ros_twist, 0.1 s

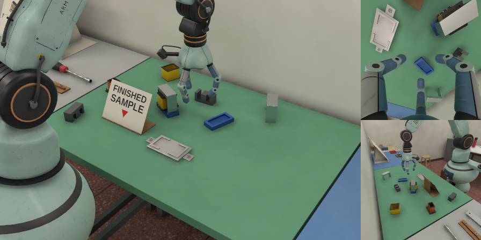R 459 -20 116, 0 0 -100, 99 16 0, 70, tips 0 -43 147, 37 21 147, -37 21 147. Base. Camera -324 -771 757, 57 60 -56, 71 -70 -2

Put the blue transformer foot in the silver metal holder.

twist: {linear: {x: 0.063, y: -0.075, z: -0.086}, angular: {x: 0.01, y: 0.02, z: -0.68}}
gripper: {position: 0.070}
thumb: {thumb_x: 0.000, thumb_y: 0.000, thumb_z: 0.000}
index: {index_x: 0.000, index_y: 0.000, index_z: 0.000}
middle: {middle_x: 0.000, middle_y: 0.000, middle_z: 0.000}
cmd_vel: {linear: {x: 0.000, y: 0.000}, angular: {z: 0.00}}
